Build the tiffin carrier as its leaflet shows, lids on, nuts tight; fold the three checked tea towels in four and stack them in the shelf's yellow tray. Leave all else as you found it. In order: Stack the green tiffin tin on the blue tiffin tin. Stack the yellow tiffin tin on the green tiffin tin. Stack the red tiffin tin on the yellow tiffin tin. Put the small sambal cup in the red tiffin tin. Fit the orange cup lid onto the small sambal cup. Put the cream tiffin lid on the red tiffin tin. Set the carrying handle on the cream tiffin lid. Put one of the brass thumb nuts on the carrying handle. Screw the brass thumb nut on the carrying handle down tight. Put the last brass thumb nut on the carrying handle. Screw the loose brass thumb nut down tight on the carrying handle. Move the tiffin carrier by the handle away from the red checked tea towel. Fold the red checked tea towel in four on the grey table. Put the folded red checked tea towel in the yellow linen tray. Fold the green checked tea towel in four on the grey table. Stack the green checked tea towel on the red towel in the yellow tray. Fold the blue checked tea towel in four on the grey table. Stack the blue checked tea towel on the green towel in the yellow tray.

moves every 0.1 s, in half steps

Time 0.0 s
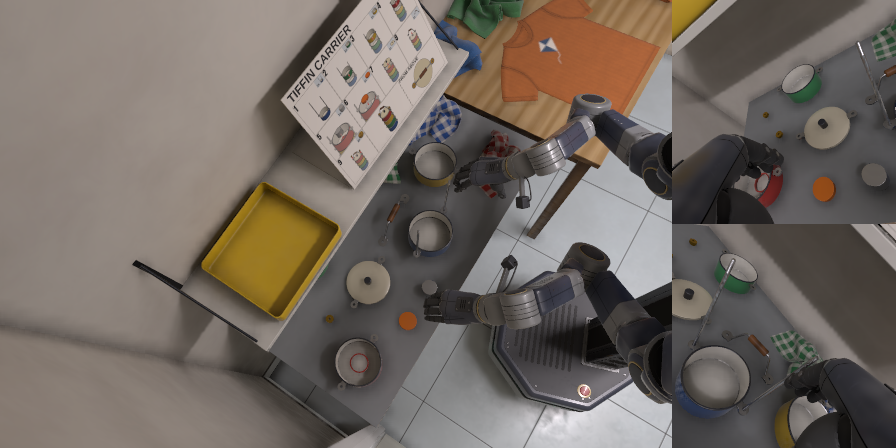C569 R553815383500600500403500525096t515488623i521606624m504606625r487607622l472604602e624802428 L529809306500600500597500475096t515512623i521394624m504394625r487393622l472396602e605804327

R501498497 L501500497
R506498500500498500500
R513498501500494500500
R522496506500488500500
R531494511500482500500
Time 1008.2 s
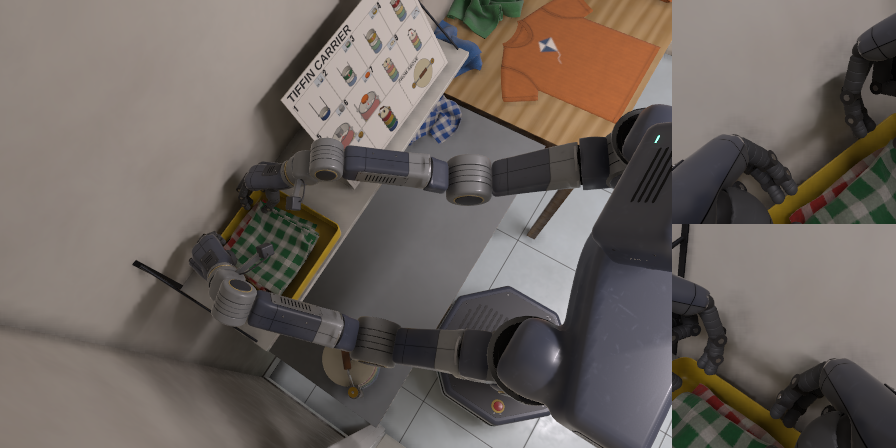C569 R419755356464590475410472533023t515528625i524566626m506566625r490540566l478539560e536744360 L402755331492595531569528433023t514472625i523434626m506434626r490460566l479461560e485757280

R523462487501500504500 L524462489502500503500m500499500
R537466480502500503500i500501500m500502500 L536464481503500505500i500498500e504510485
R547468474502500506500m500501500 L546468475503500505500t500501500
R552472470503500508500t501499500i500501500m500501500 L551472469505500504500t500501500m500499500
R554476469503500508500 L553474467506500506500
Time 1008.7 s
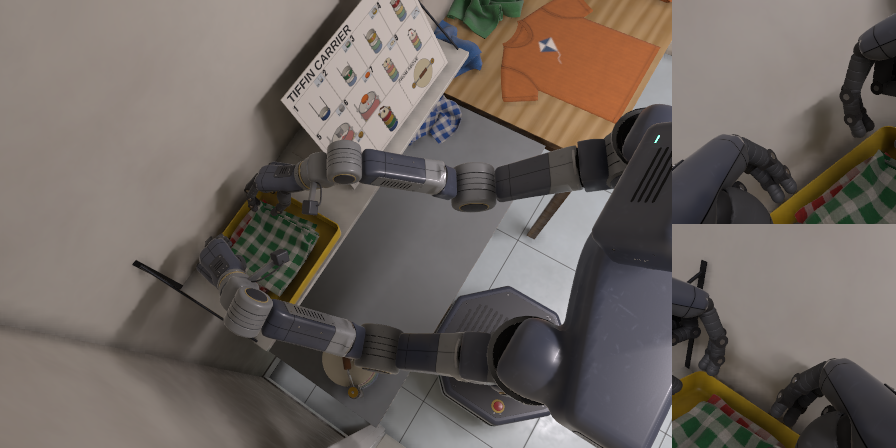C569 R428746350459588477411467533026t515527625i524567626m507567625r490540566l478539560e540751358 L411746325488593534568533434026t515473625i523432626m506433626r490460566l479461560e487761276

R552474470502500506500i500501500m500501500 L552474470506500506500t500501500i500499500m500499500
R552476470502498506500t500499500 L552476470505500504500t500501500m500499500
R552476470502498506500t500499500i500501500m500501500 L552476470505500504500t500502500m500499500
R551476471503500508500 L551476471505502504500
R548476471503500508500t500499500i500501500m500501500 L548476471503502505500i500499500m500499500
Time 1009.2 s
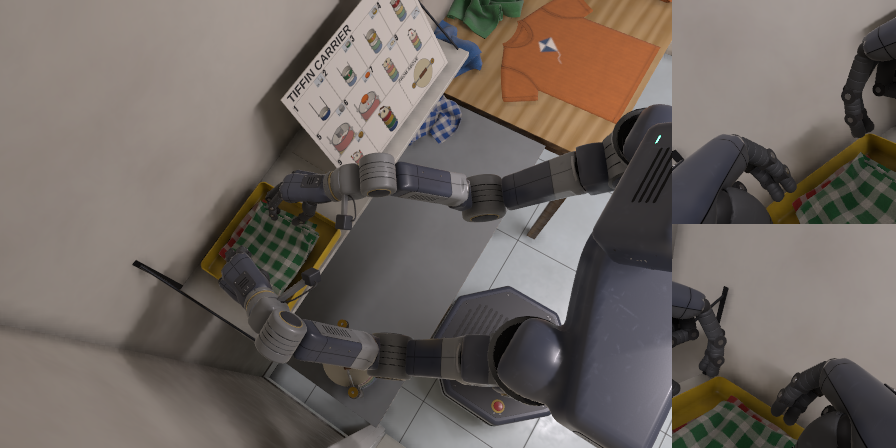C569 R441739342453585479414460532028t515525625i524568626m507569625r490540566l478539560e545760355 L424740317483591539566540436029t515475625i523432626m506431626r490460566l479461560e492767273

R539482476 L539480476503500505500
R529486486501500502500 L529486486
R516492494 L516492494
hold
hold
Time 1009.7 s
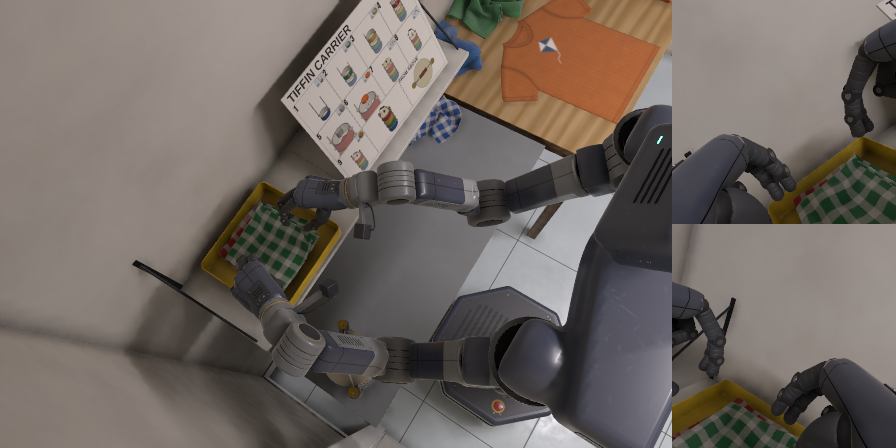C569 R447736338451585480415458531030t515525625i524569626m507569625r490540566l478539560e547762354 L430737313481590540565542437030t515476625i523431626m506431626r490460566l479461560e494768272

hold
R504498499
L504498499501500502500
R506498498
R506498498
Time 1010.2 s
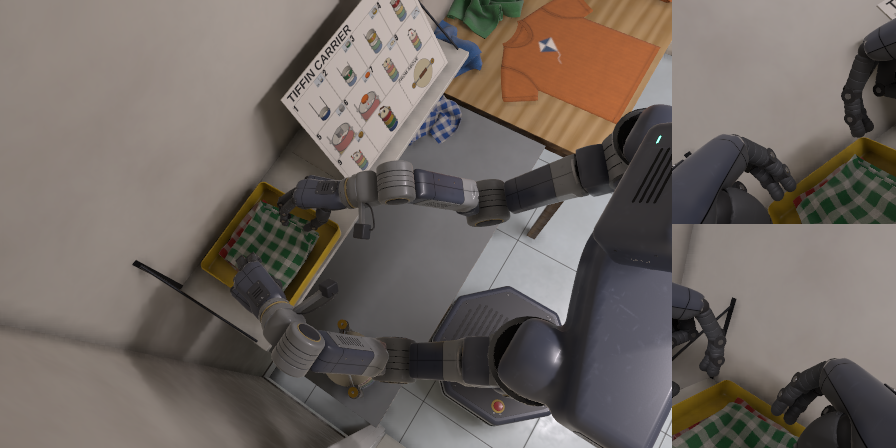C569 R447736338451585480415458531030t515525625i524569626m507569625r490540566l478539560e547762354 L430737313481589540565543437030t515476625i523431626m506431626r490460566l479461560e494768272

hold
hold
R517498503501500502500 L517498501
R532500505 L533500500
R548502507 L550500500501500502500
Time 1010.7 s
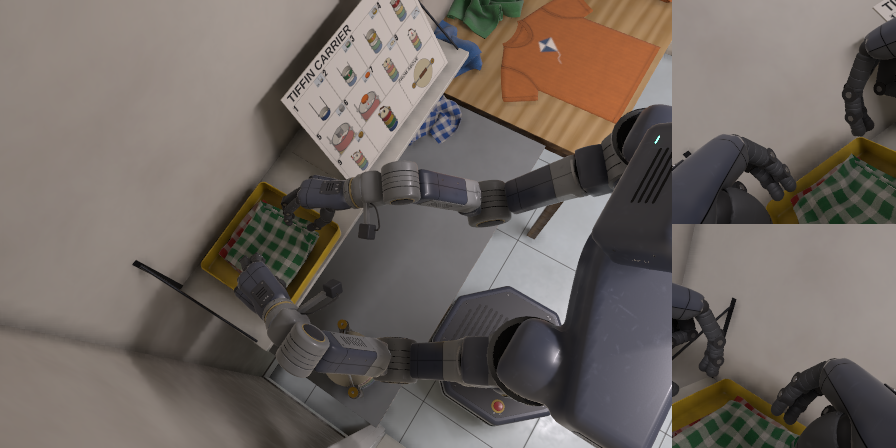C569 R450736338450584480415457531030t515525625i524569626m507569625r490540566l478539560e548764354 L433737312481589540565543437030t515476625i523431626m506431626r490460566l479461560e495770272

R560502508503500501500 L565500500
R575502508504502502500 L575502501501500502500
R585504509 L579504500502500503500
R589504511503502501500 L581504499
R591504511 L581504499503502501500
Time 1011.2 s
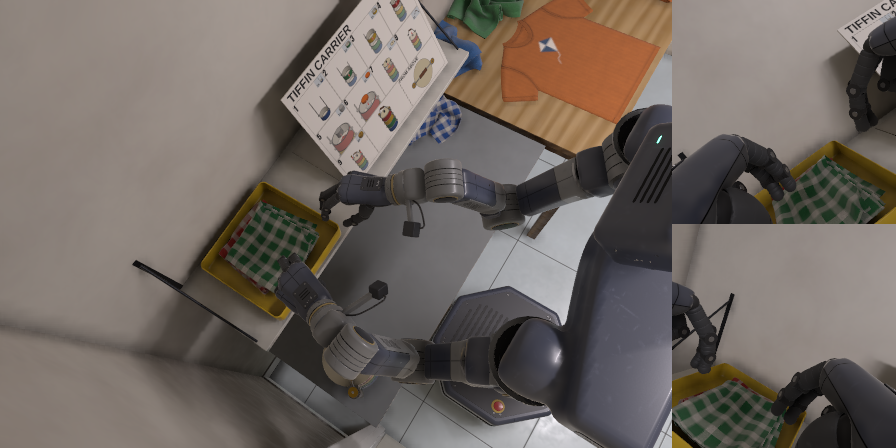C569 R470737340448584483416455531030t515525625i524569626m507569625r490540566l478539560e557773355 L452738312478588542564545438030t515476625i523431626m506431626r490460566l479461560e504777272

R591506514504500499500 L582508504
R590510520506500501500 L582514508500500500500
R588518528504502499500 L580522519
R585524537502502496500 L575532530498500497500
R576532550503500493500 L565544541495500496500
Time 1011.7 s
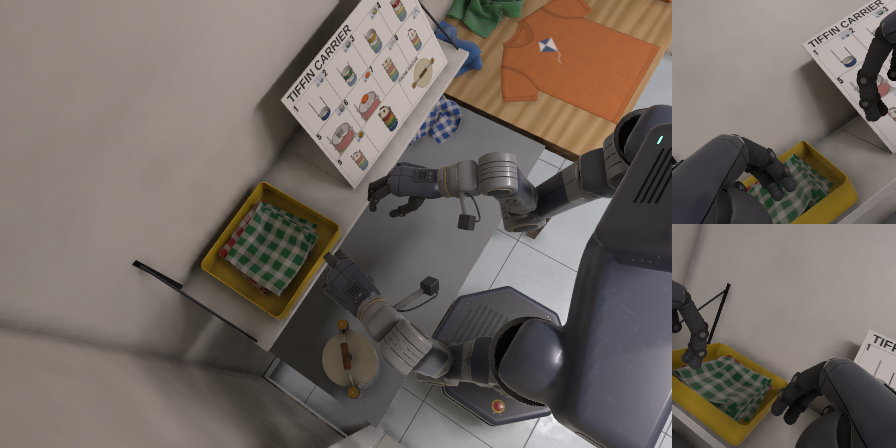C569 R494741346448585486417454530030t515525625i524569626m507569625r490540566l478539560e571782356 L473744316479588542565545439030t515476625i523431626m506431626r490460566l479461560e518784272

R570540559504500492500 L558550548494498494500
R565544565504502492500 L553554551494498494500
R560546568503502491500 L549556552494498494500
R559546567503500491500 L549558552494498494500
R558546565502500492500 L549558552495498496500
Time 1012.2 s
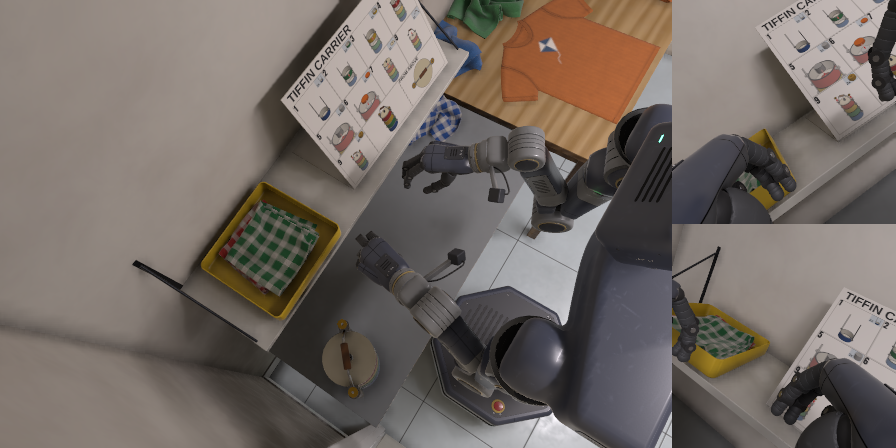C569 R512753364455589489414459529030t515525625i524569626m507569625r490540566l478539560e591788357 L488759329483591536568538437030t515476625i523431626m506431626r490460566l479461560e540790268

R559548567502502492500 L547558553495498496500
R557548568503502491500 L544558552494498494500
R557546568503500491500 L543556553494498494500
R556546566503500491500 L538554554496498493500
R555548564503500491500 L534554554496498493500
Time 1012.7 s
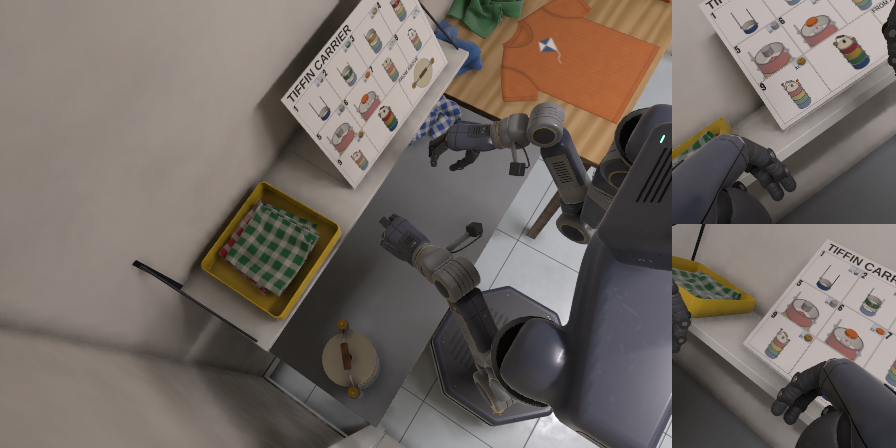C569 R528767383462592492411466529030t515525625i524569626m507569625r490540566l478539560e606790351 L500775344487594531571531437030t515476625i523431626m506431626r490460566l479461560e549790261

R554548563502498489500 L531552554494496494500
R551546559502498489500 L528550553494496494500
R550544558502496489500 L526550554496496493500
R549542556504496488500 L526548554496496493500
R546542556504496488500 L526548554496496493500
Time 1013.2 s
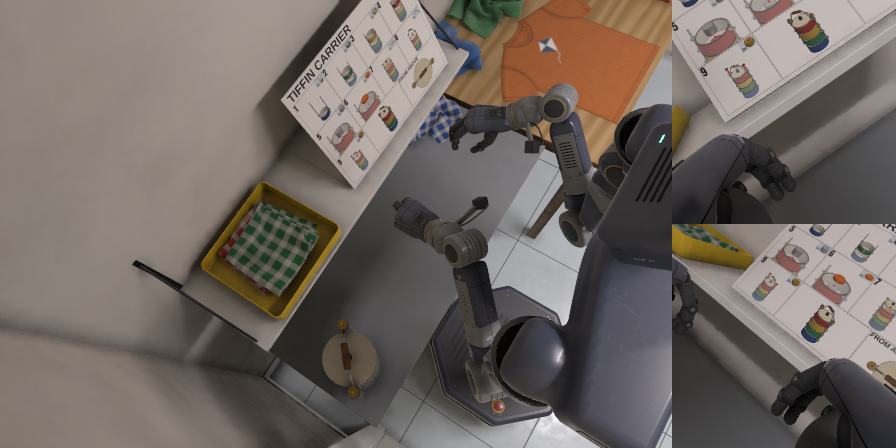C569 R542779400471596493407474526030t515525625i524569626m507569625r490540566l478539560e606790350 L508790359491596525575523438030t515476625i523431626m506431626r490460566l479461560e543790265

R545542554501494487500 L524548554496496493500
R543540551501494487500 L523548552496496493500
R539536544502496489500 L522544548496496493500
R532530537502496492500 L520538542497496495500
R525520527501498494500 L515528531498498497500
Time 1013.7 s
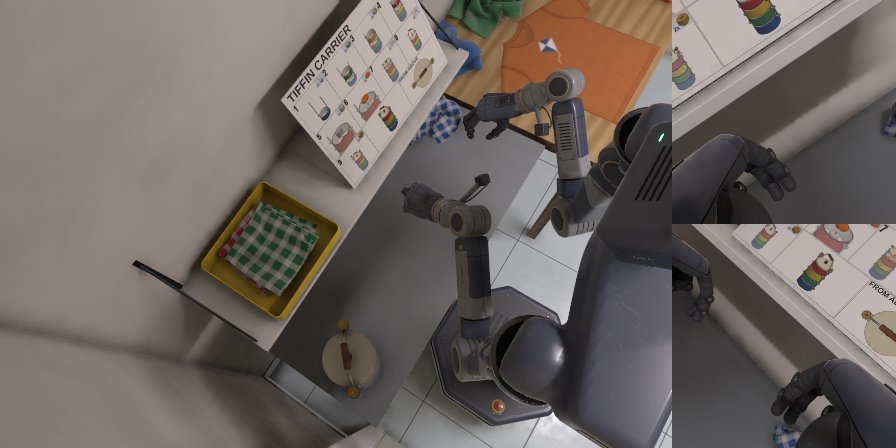C569 R553790413481598492404483521030t515525625i524569626m507569625r490540566l478539560e601790355 L514803374496598520579516440030t515476625i523431626m506431626r490460566l479461560e536789275

R518514517501498494500 L510518519498498497500
R509506506 L506508508
L502502499
hold
hold
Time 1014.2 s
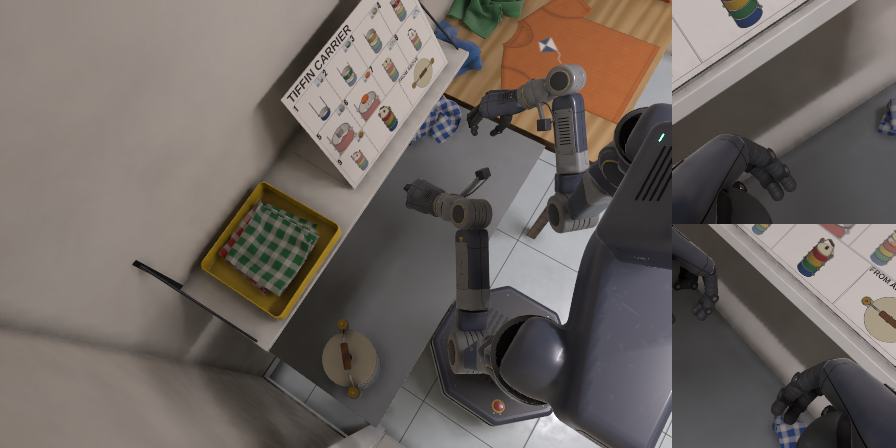C569 R556792416484598493403486520030t515525625i524569626m507569625r490540566l478539560e599790356 L515805377497598519579514441030t515476625i523431626m506431626r490460566l479461560e535788277

hold
hold
R501500497
R498500497 L499498496
hold
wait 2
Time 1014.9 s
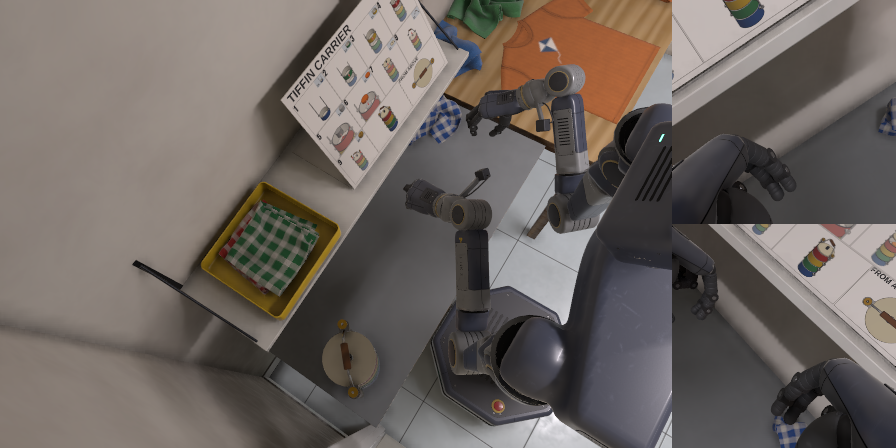C569 R555792416484598493403486520030t515525625i524569626m507569625r490540566l478539560e600790356 L515805376497598519579514441030t515476625i523431626m506431626r490460566l479461560e535788277

R501500497 L501500497 B500498500
B500491500
B500480500
B500468500
B500458500
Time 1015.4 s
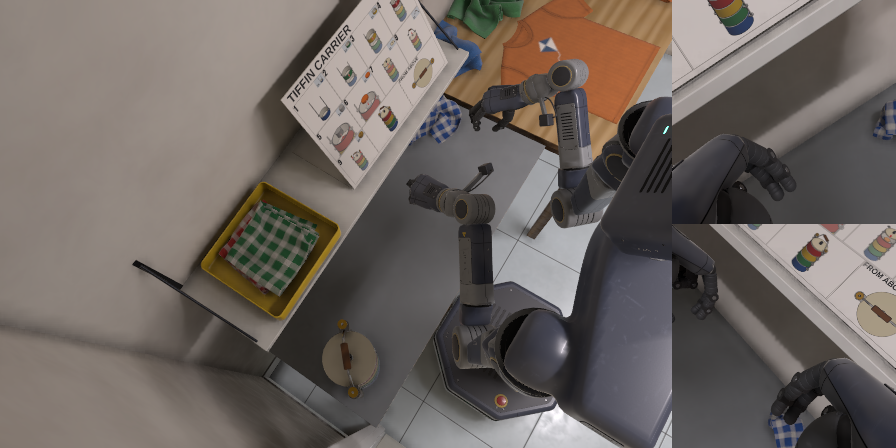C569 R559792421484599493403486520030t515525625i524569626m507569625r490540566l478539560e604790363 L518805381498598520579514441030t515476625i523431626m506431626r490460566l479461560e539788283

B500450500
B500446500
B500444500
B500446500
B500450501
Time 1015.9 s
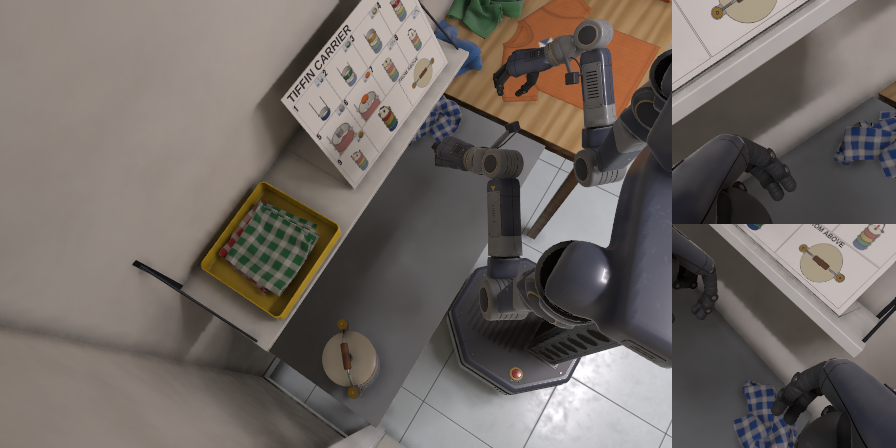C569 R576793447484598492403486520030t515525625i524569626m507569625r490540566l478539560e621790387 L536805407497598519579514441030t515476625i523431626m506431626r490460566l479461560e556788308

B500456501
B500465500
B500475499
R497496492 B500487500
hold
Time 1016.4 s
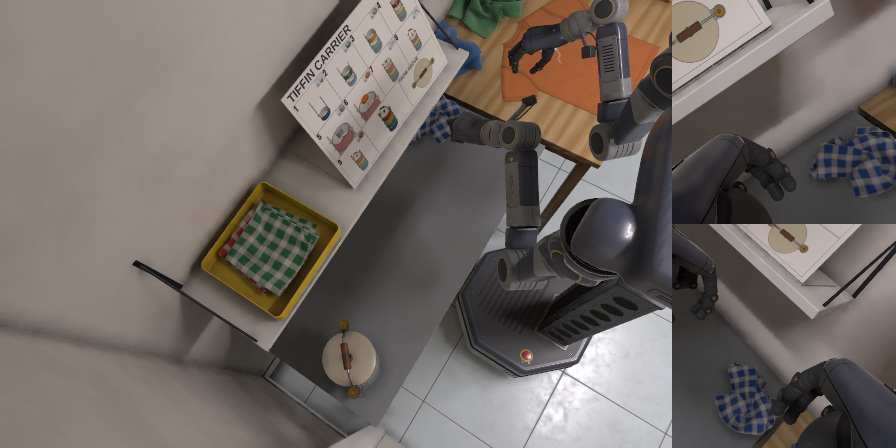C569 R586793461484598492403486520030t515525625i524569626m507569625r490540566l478539560e630790401 L546805422497598519579514441030t515476625i523431626m506431626r490460566l479461560e566788321

hold
hold
hold
hold
hold
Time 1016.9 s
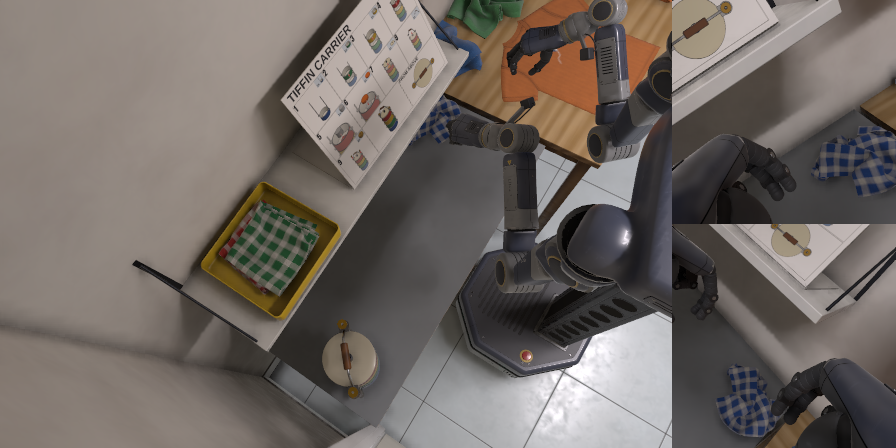C569 R585792460484598493403486520030t515525625i524569626m507569625r490540566l478539560e630790401 L545805420497598519579514441030t515476625i523431626m506431626r490460566l479461560e565788321

hold
hold
hold
hold
R501506497e498506501 L501506497e498506501
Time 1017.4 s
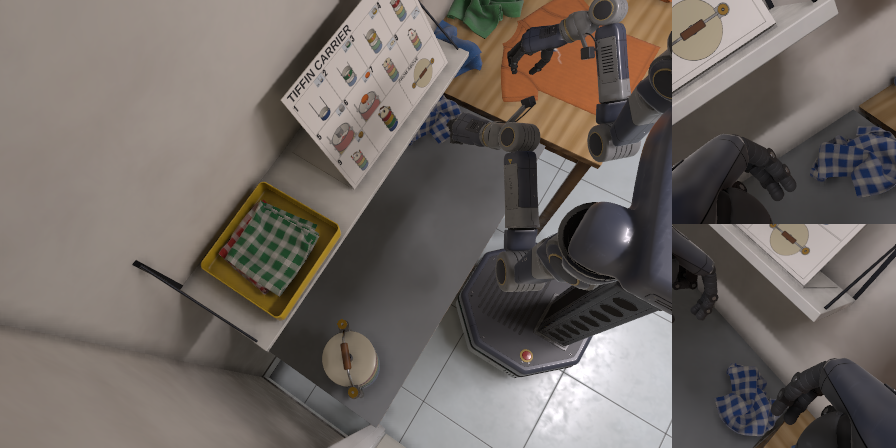C569 R585792460484598493403486520030t515525625i524569626m507569625r490540566l478539560e630790401 L545805421497598519579514441030t515476625i523431626m506431626r490460566l479461560e566788322

R502518499e498518501 L502518499e498518501
R502530499e499532503 L502530499e500532500
R501540497e502540499 L501540497e502540499
R501550497e504542495 L501550497e502542496
R501548497e504542495 L501550497e501542497
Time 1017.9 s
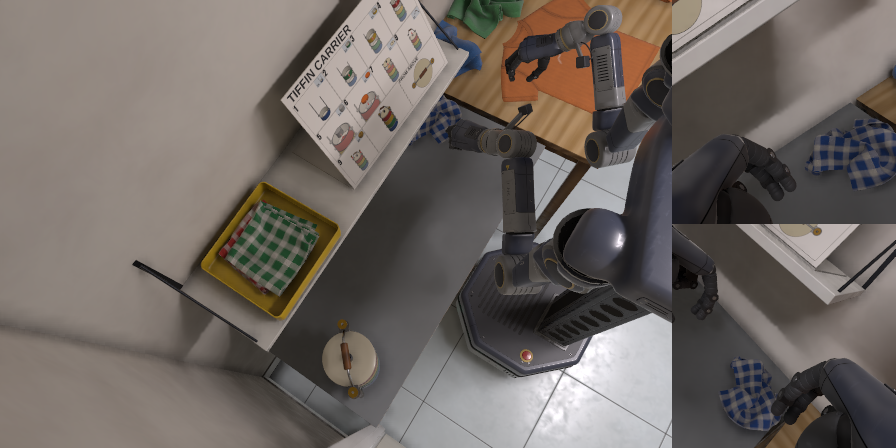C569 R585802461484598493403486520030t515525625i524569626m507569625r490540566l478539560e631798400 L545815421497598519579514441030t515476625i523431626m506431626r490460566l479461560e566797321

R501542497e502542499 L501542497e500542500
R502538496e498542501 L501538497e500542500
R502538496e498542501 L501538497e498542501
R501542497e500542500 L501542497e500542500
R501540497e500542500 L502540499e500542500
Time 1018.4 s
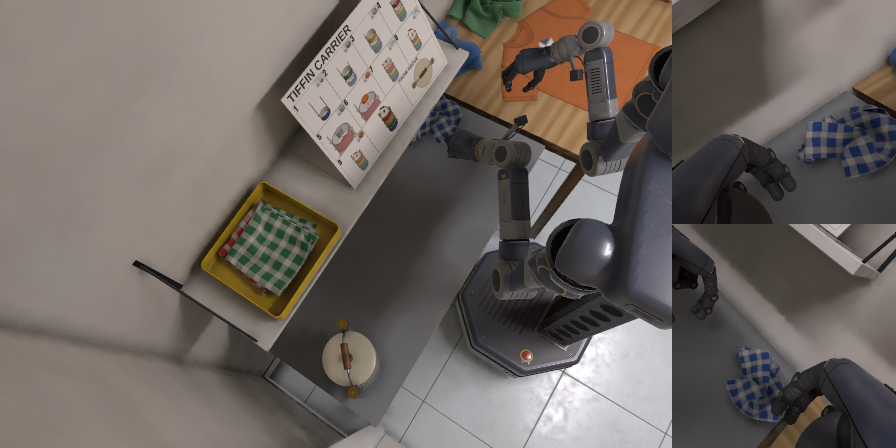C569 R585814460484598493403486520030t515525625i524569626m507569625r490540566l478539560e631810400 L545827421497598519579514441030t515476625i523431626m506431626r490460566l479461560e566808321

R501538497e498540501 L503538498e498540501
R501538497e498540501 L501538497e498540501
R501538497e499540503 L501538497e500540500
R502538499e499540503 L501540497e500540500
R502536499e498540501 L501538497e498540501
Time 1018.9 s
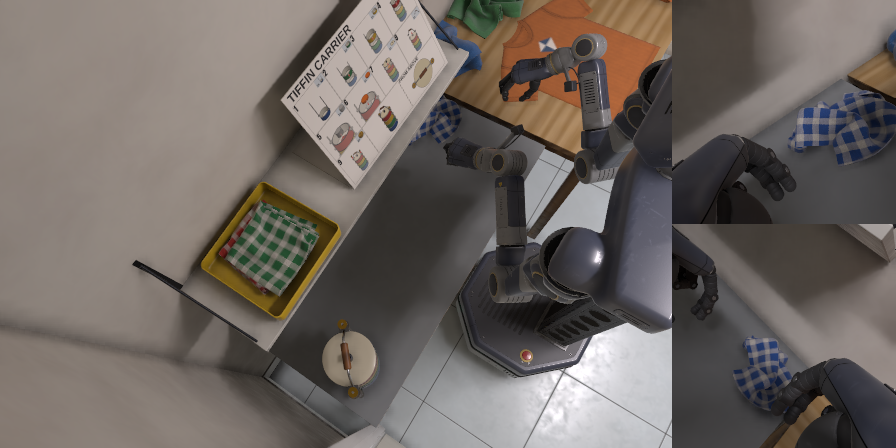C569 R585825460484598493403486520030t515525625i524569626m507569625r490540566l478539560e631821400 L545838421497598519579514441030t515476625i523431626m506431626r490460566l479461560e566820321

R501530497e496540505 L501530497e498540504
R501518497e494532509 L501516497e497532507
L502506499
hold
hold
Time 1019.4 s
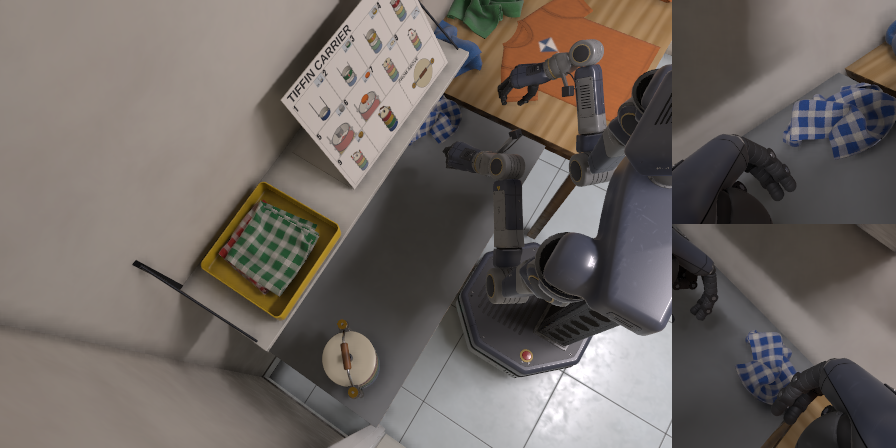C569 R585830461484598493403486520030t515525625i524569626m507569625r490540566l478539560e630827401 L545843421497598519579514441030t515476625i523431626m506431626r490460566l479461560e565826322

hold
hold
L497506509
L493510522499500498500
L490516535498500497500
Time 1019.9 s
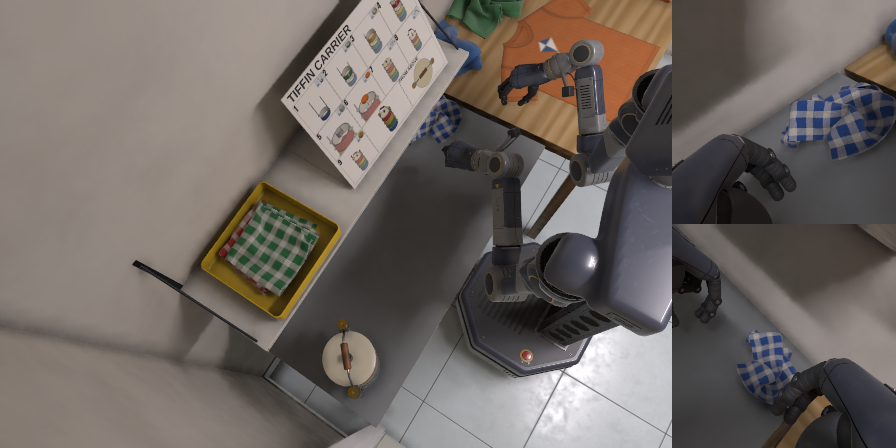C569 R586830460484598493403486520030t515525625i524569626m507569625r490540566l478539560e630827401 L545844423498598519579513441030t515476625i523431626m506431626r490460566l479461560e564825324

L489522548495500496500
L486526555495500496500
L485526558498502497500
L485526558498502497500
L485526558497500495500
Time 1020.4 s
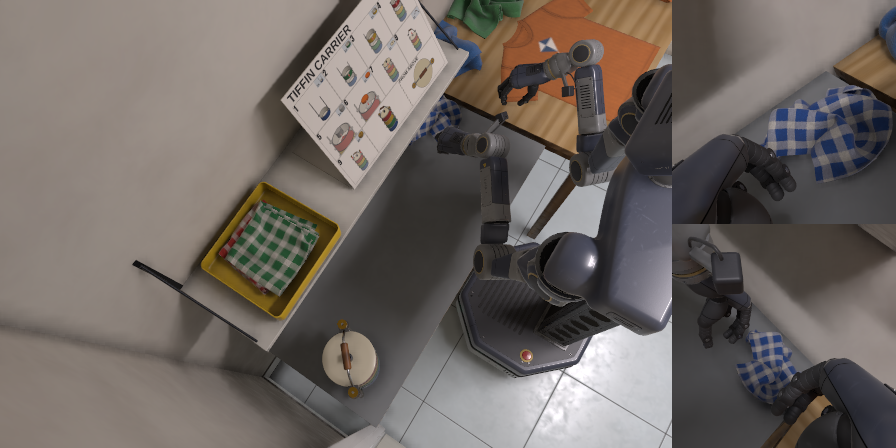C569 R585830460484598493403486520030t515525625i524569626m507569625r490540566l478539560e630827401 L541851439502599515579508440030t515476625i523431626m506431626r490460566l479461560e558820338

L483528557497500495500
L482528553497500495500
L482530545497500495500
L483532535497500495500
L488532522498500497500
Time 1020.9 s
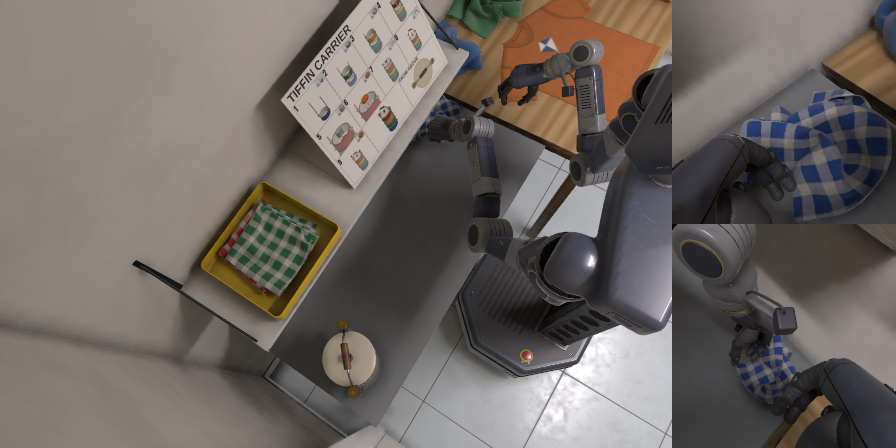C569 R586830461484598493403486520030t515525625i524569626m507569625r490540566l478539560e630827401 L536860453507599510580501439030t515476625i523431626m506431626r490460566l479461560e555811352

L496530508
L500526500
L501520497
L499516496
L501510497
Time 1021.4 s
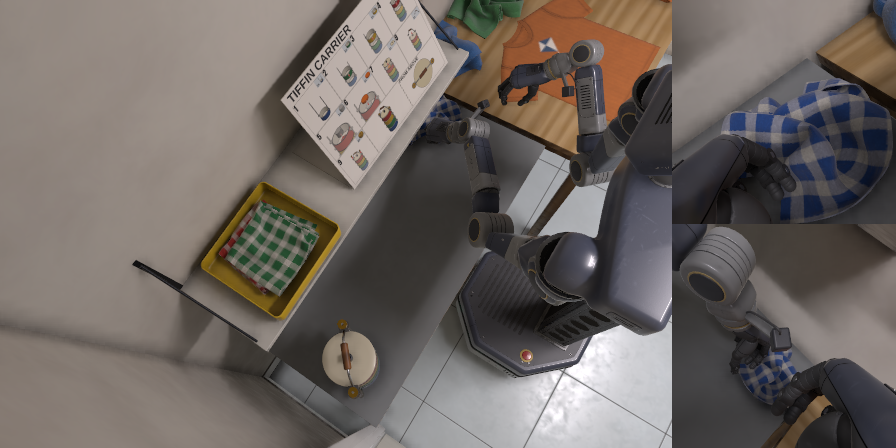C569 R586830460484598493403486520030t515525625i524569626m507569625r490540566l478539560e630827401 L536867454507599510580500439030t515476625i523431626m506431626r490460566l479461560e556810354

L501506497
hold
hold
Lt500495500i500505500m500503501
Lt500494500i500506500m500504501
Li500506500m500504501
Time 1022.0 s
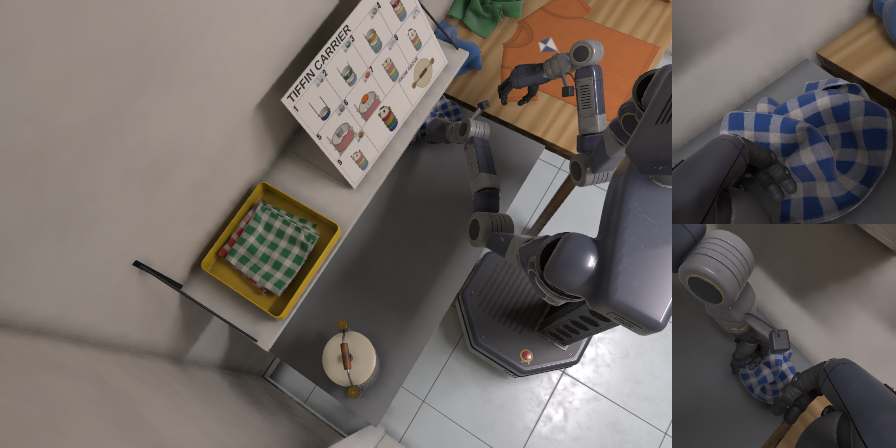C569 R586830460484598493403486520030t515525625i524569626m507569625r490540566l478539560e630827401 L536867455507599510580501439023t515472625i523434626m506434625r490460566l479461560e556810354

Lt500495500i500506500m500505500
Lt500496500i500506500m500505500
L501504494t500495500i500506500m500505500
Lt500495500i500506500m500504501
Lt500495500i500506500m500503501
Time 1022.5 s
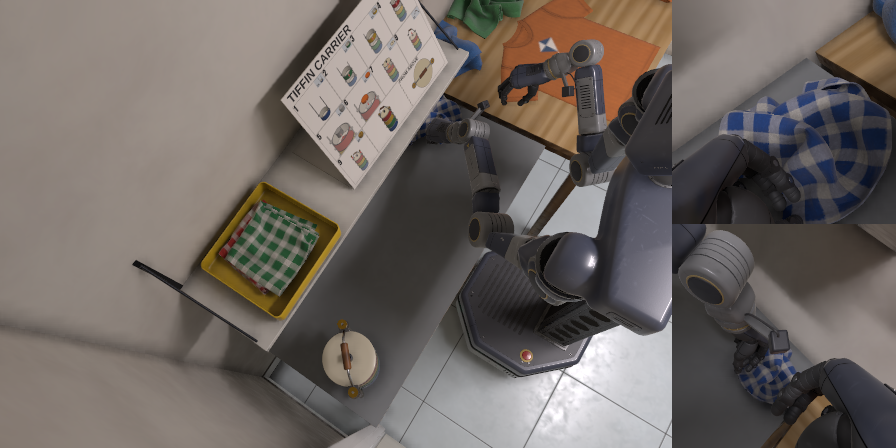C569 R586830460484598493403486520030t515525625i524569626m507569625r490540566l478539560e630827401 L536867455507599510580501439008t515465625i523443626m506442624r490460566l479461560e556810354

Lt500495500i500507500m500503501
Lt500495500i500507499m500504501
Lt500494500i500507499m500504501
Lt500493500m500504501
Lt500493499m500504500
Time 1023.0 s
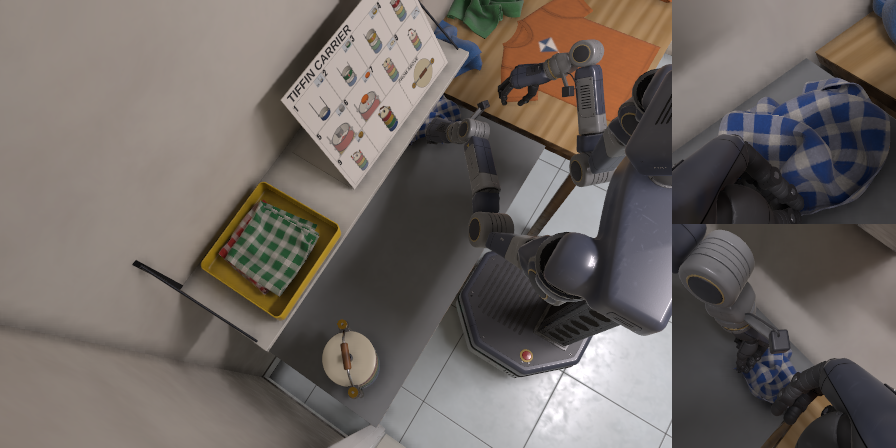C569 R586830460484598493403486520030t515525625i524569626m507569625r490540566l478539560e630827401 L536867455507599510580501439000t515460626i524452625m506449625r490460566l479461560e556810354

Lt500492499m500504500
Lt501492497i499504499m500502499
Lt502483494i497507497m500506497r500500497l500500498
Lt503474490i496511495m499509495l501500497
Lt503474490m499510495r500500497
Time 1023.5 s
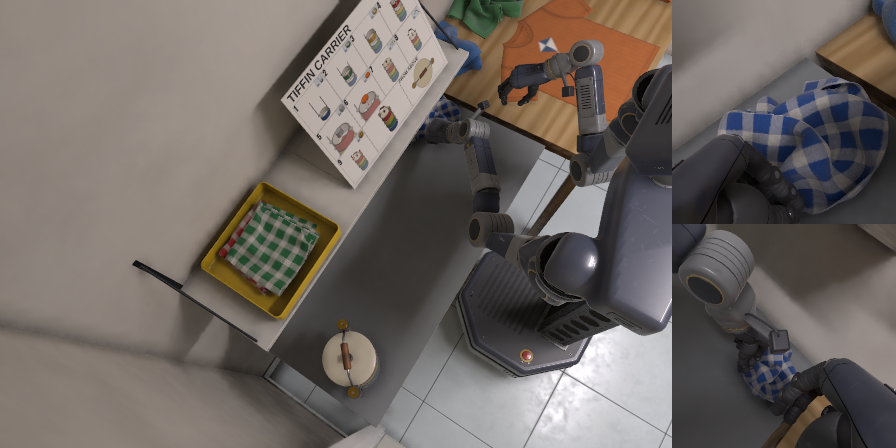C569 R586830460484598493403486520030t515525625i524569626m507569625r490540566l478539560e630827401 L536867454507599510580500439000t515456625i524452625m506452624r490460564l479461558e556810354

Li496512495r500500497l501499497
Lr500500497
Lt502482492i494510496r500500497l500500498
L501500497m501503498r500500497l500500498
Ll500500498
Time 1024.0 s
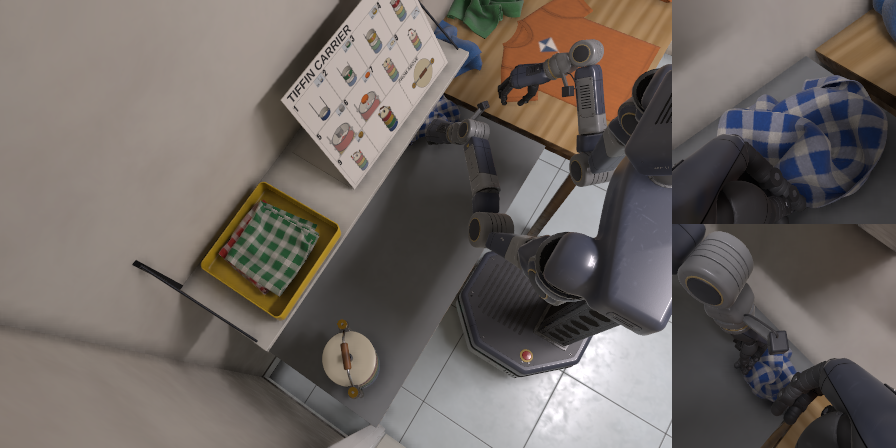C569 R586830460484598493403486520030t515525625i524569626m507569625r490540566l478539560e630827401 L536868454507599510580500440000t515448623i525452625m505459621r490460560l479461555e556810354

Li495511495r500499497l500499498
L501502497l500499498
hold
L501502497r499499499l500499499
Li494509496l500499499
Lr500499499
Lr500499499
Li496512495r500498499
hold
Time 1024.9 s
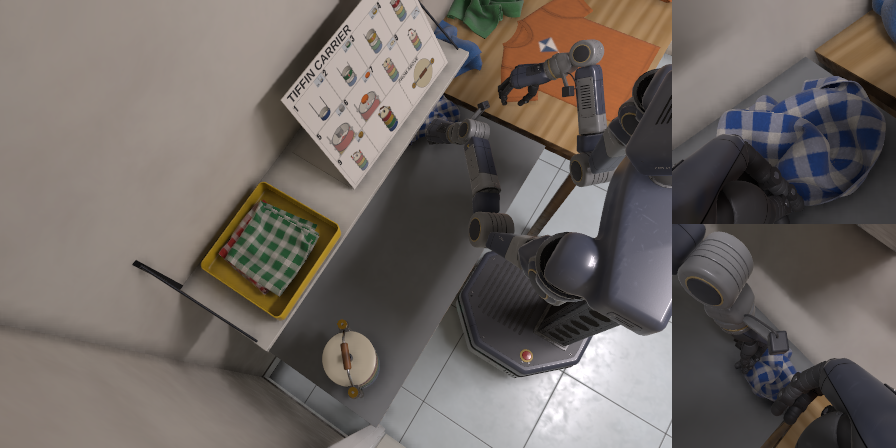C569 R586830460484598493403486520030t515525625i524569626m507569625r490540566l478539560e630827401 L536868454507599510580500439000t515447623i525452625m505460620r490458556l478459551e556810354

hold
Li494509496
hold
L502494496
L501484494i495511495
L500474493
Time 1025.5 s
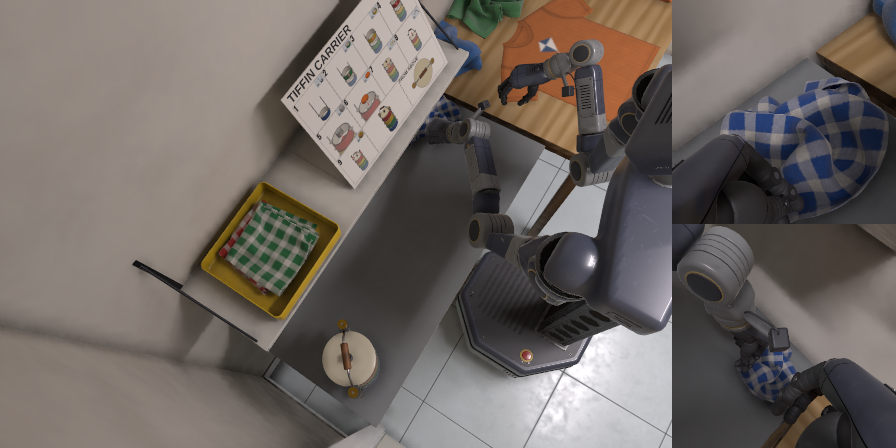C569 R585830461484598493403486520030t515525625i524569626m507569625r490540566l478539560e630827401 L536866454507599510580500440000t515447623i523451625m505460620r490457556l478459551e556811353

L503470491i496512495m500501500
L506470487500502500500
L508470483501504502500
L512472475503504501500t500510502i499498500m501490505r500501503l501501502
L512474468504506502500r500502506l501502505
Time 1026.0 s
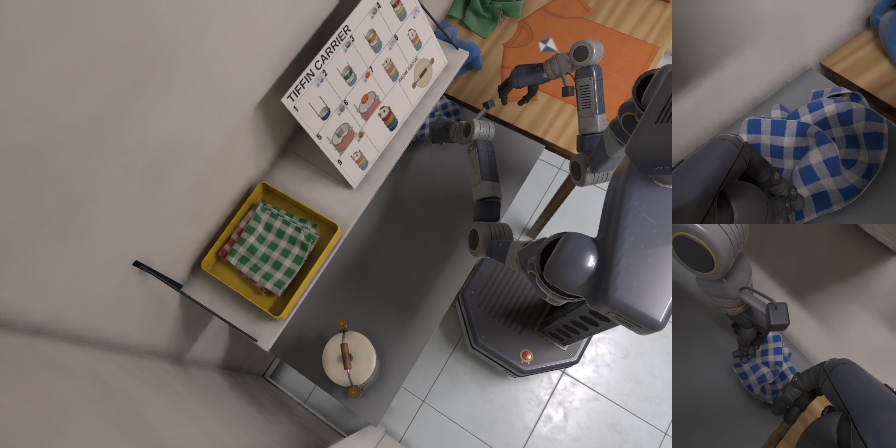C569 R586830461484598493403486520030t515525625i524569626m507569625r490540566l478539560e630827401 L538858449507599511578502437000t515448623i525451625m505460620r490458557l479459552e555814349

L515476464504508502500r500502507l501502506
L515478464504508502500t499508502i500499501m500490506r500501506l500501505
L513480470504506502500t499508501l500500503
L509484477503504501500t499507501i501498500m499490506l500500502
L506490487t498507501i502498501
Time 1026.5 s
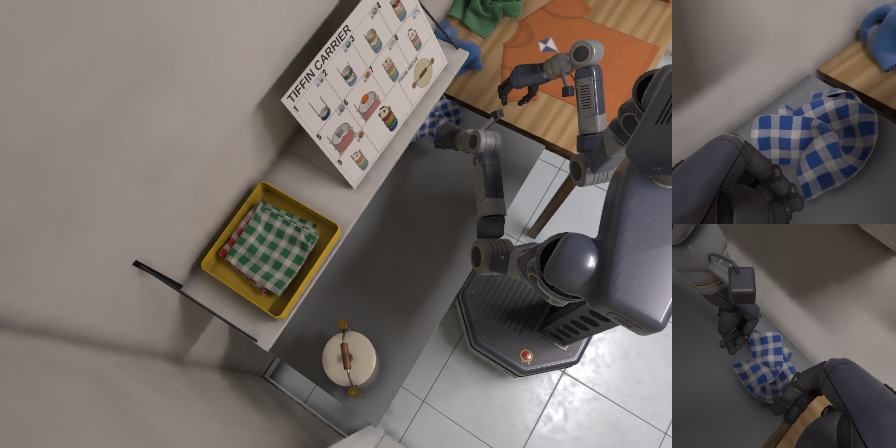C569 R586830460484598493403486520030t515525625i524569626m507569625r490540566l478539560e630827401 L541853442506599514574505433000t515449621i524452625m505460620r490459565l479461559e557819339

L503498493500502500500t498505501i502498501m498491506r500500499l500500499
L501500497r500500498l500500498
Lt497506501r500500497l501500497
Ll501499498
Lt497506501
Li502498501m497490506
